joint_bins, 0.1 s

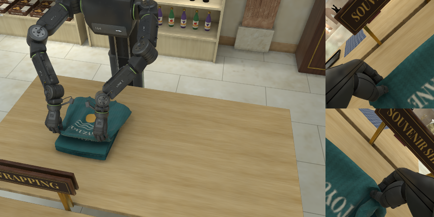R joints 85 17 -122 61 71 -38 61, 656 -110 922, -11 -1 -99, 99 5 -11, 0, tips 24 38 102, 17 49 107, 5 40 103, -11 38 102, -24 40 92. L joints 85 15 -121 61 68 -42 69, 655 100 921, -11 -1 -99, -99 -5 11, 0, tips 16 -34 104, 18 -48 107, 3 -45 106, -10 -42 101, -23 -40 92. Torso joints 835. Base. Camera 1501 567 2055, -69 -13 -71, -20 98 1

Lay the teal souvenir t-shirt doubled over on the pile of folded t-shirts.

126 127 129 124 129 129 125 0 128 128 128 128 128 128 128 128 128 128 128 128 128 128 128 126 126 129 123 129 129 125 0 128 128 128 128 128 128 128 128 128 128 128 128 128 128 128 128 128 128 128
